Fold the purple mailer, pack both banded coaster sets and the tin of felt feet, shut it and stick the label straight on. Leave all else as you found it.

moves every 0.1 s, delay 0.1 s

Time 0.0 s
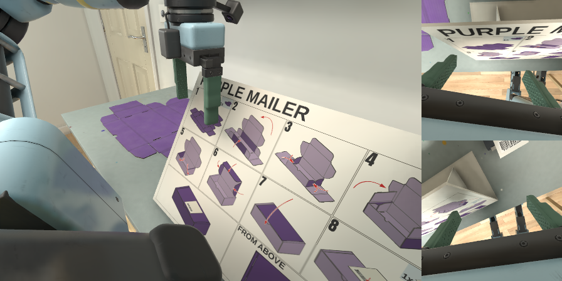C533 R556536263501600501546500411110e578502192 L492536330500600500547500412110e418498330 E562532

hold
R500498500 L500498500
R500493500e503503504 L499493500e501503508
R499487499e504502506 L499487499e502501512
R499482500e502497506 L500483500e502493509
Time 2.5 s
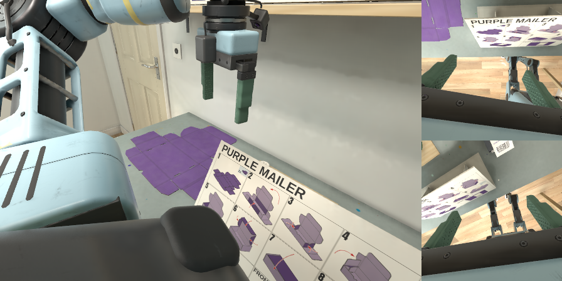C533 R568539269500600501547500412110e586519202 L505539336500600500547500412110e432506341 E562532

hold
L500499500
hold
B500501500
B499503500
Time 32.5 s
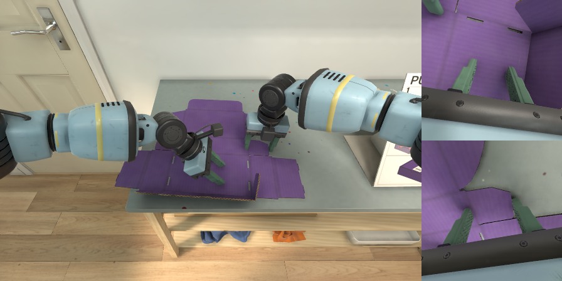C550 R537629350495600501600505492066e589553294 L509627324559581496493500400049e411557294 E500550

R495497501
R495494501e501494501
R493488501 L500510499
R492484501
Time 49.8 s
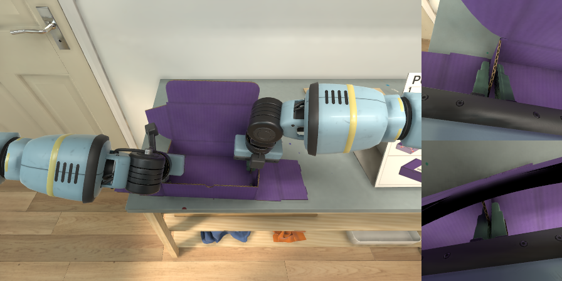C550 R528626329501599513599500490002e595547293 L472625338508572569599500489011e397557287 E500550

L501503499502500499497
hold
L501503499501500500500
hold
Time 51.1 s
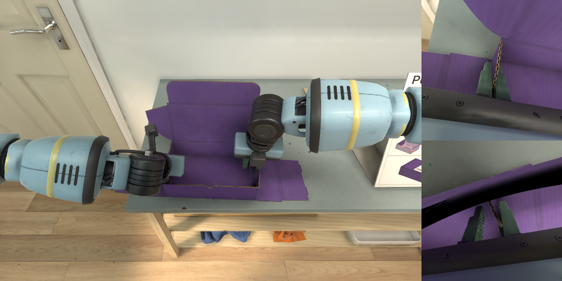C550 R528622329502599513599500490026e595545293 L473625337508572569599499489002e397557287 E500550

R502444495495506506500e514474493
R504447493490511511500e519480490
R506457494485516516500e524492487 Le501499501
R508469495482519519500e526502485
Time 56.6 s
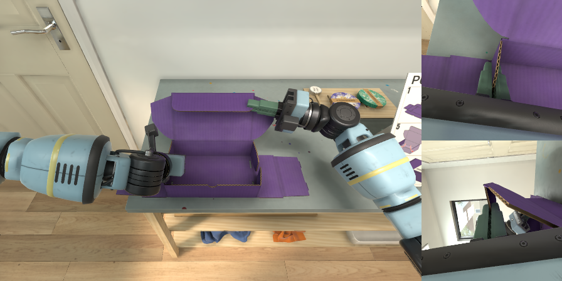C550 R522585350403494523500597524002e597600264 L473625338508571569599499489003e397556288 E500550

R501499494493502500500e503504493
R501488486474501500500e522497489
R500483482464500501500e531490492
R500483482461500501500e531484497
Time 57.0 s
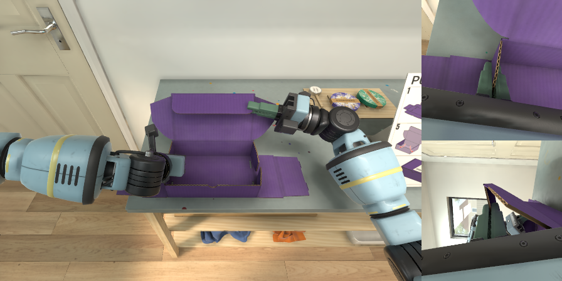C550 R522583348403495525501598520002e596603261 L473625338508571570599499489002e397557288 E500550

R499484486460499501500e527479502
R499486490462499502518e522478506
R499491494475499502500
R500496498
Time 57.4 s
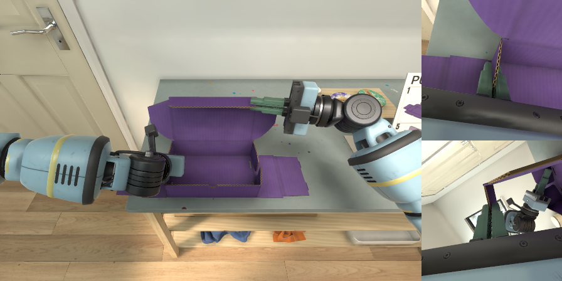C550 R522576342403508525499593464010e608594262 L473625338508571570599499489002e397557288 E500550

hold
R501500500500500500508
R509499498
R519498496500500500512
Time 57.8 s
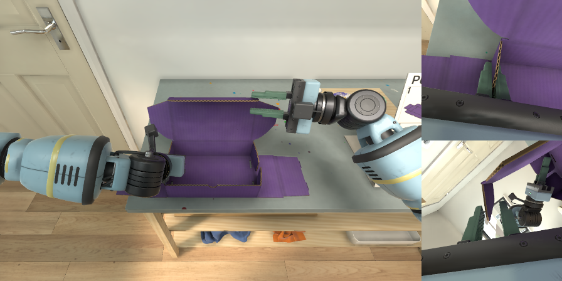C550 R522575341403509523498590457027e609593262 L473624338508571570599499489002e397557287 E500550

R526498494
R528499493500499499505
R525509490502495486500
R520521486504491471505
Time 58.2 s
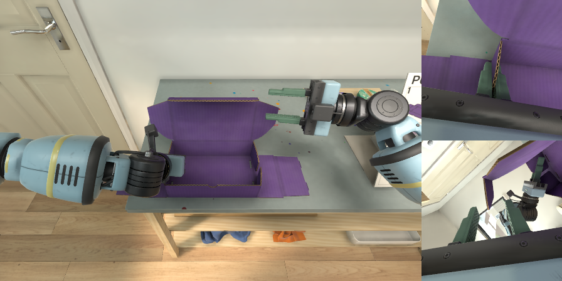C550 R533574338403510523499590456045e614592257 L473625338508571570599499489002e397557287 E500550

R519527485504489464500
R520528485504488462505
R522527486505488462500
R523525487505488462505
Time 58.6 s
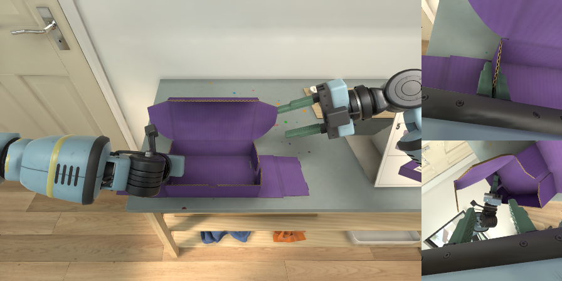C550 R541584332417554511548581466055e622578261 L473625338508571570599499489002e397557288 E500550

R524525487504489463500
R524525487504489463505
R524530488504488463500
R523537489504489465500
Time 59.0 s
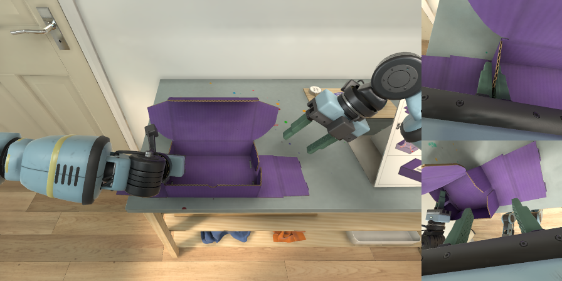C550 R552596326458591506589542483065e623569266 L473625338508571570599499489002e397557288 E500550

R516547492503492476500
R507553496502496489500e497513496
R502537499
R501513500500500499500
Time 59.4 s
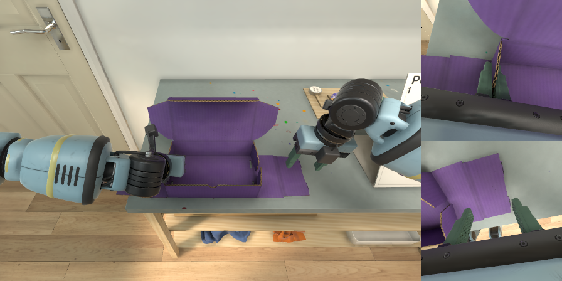C550 R559615322493599507600508496065e621571268 L473624338508571570599499489002e397557287 E500550

hold
hold
R501511506500498501500
R503521511500496501500
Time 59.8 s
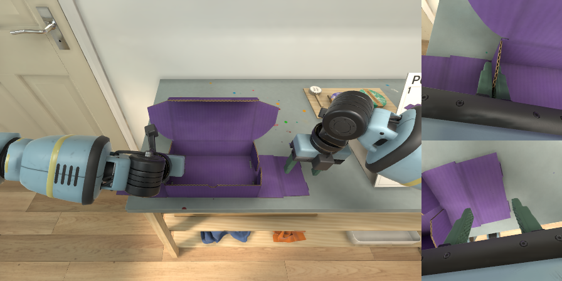C550 R559619322494600507600507496065e621572267 L473624338508571570599499489002e397557287 E500550

R501522509500497500500
R498517504
R497514502500500498500
R498512501500500497500
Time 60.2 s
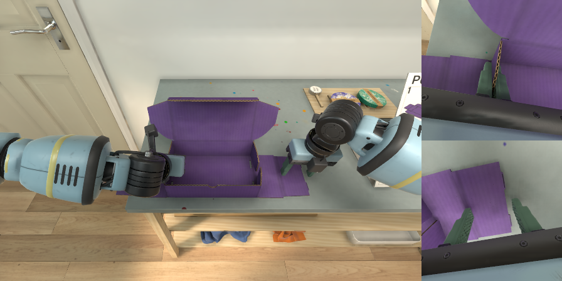C550 R559627325493600507600507500065e619575267 L473624337508571570599499489002e397557287 E500550

R499508501
hold
hold
R494505500500500502500
R490504500500500503500
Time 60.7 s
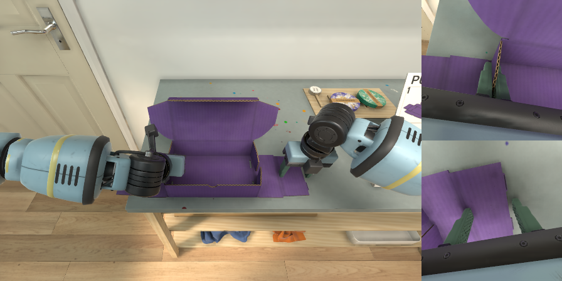C550 R559629326496600507600504500065e617576269 L473625338508571570599499489002e397557288 E500550

R488503500
R490502500
R494501500
R495500500
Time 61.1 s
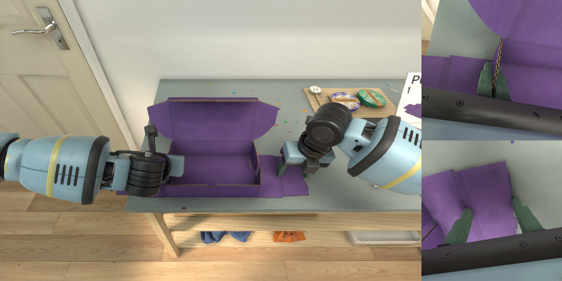C550 R557629326496600507600504499066e616577269 L472624338508571570599499489002e397557288 E500550

R495497500
R494494500
R494488501
R492483501
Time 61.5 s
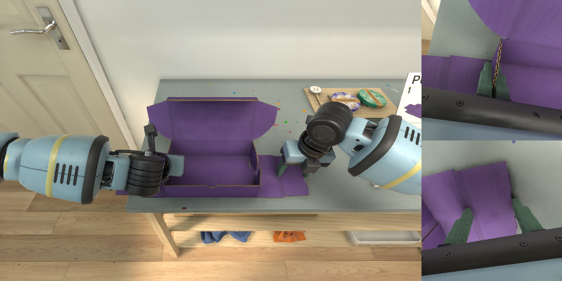C550 R557627325495600507600505499066e616576269 L472624338508571570599499489002e397556287 E500550

R488480501
R485479501500500502492
R484481501
R482487501500499503492
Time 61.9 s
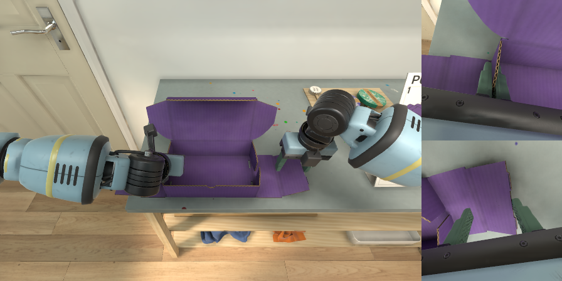C550 R554619326495600507600505499060e615574272 L472624338507571570600500490002e397556287 E500550

R483496501
R484505502500500502492
R490515501500500498500
R496523500500500496492e495505501
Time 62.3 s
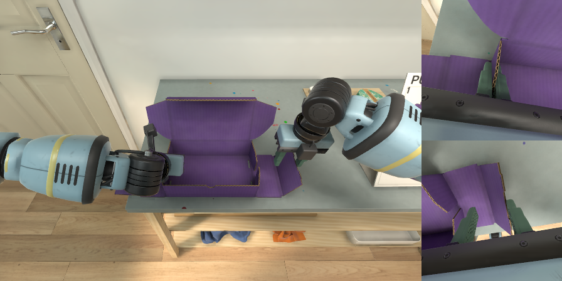C550 R550615326496600507600504499049e612573275 L472625338507571570600500490002e397557288 E500550

R495522500
R490519500500499504492
hold
R495507501501500504492
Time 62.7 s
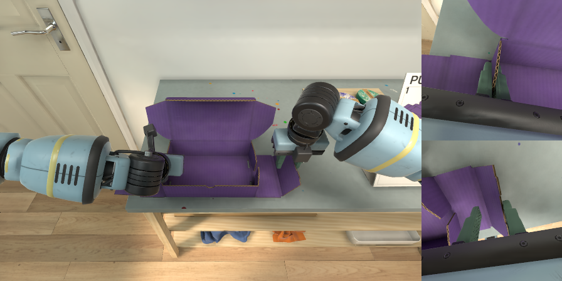C550 R550619326503600506600497499036e610574277 L472625338507571570599500490003e397557288 E500550

hold
R500500500501500501492
hold
R499501501500500501492
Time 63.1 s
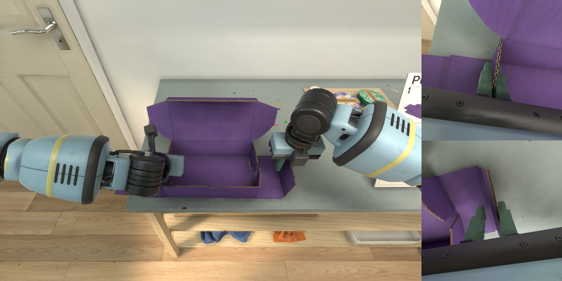C550 R549620326501600507600499499021e610575276 L472625338508571570599500490002e397557288 E500550

hold
R500501500500500500495
hold
R500500501500500500497
